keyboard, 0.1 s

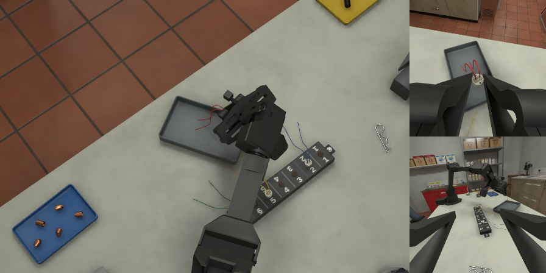R 385 1164 672, -87 11 -48, -47 6 88, 66. L -9 1255 648, -44 79 42, 70 1 71, 16. Camera 1385, -4 90 43, 100 4 0

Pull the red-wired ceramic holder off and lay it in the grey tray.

L> f1 x10
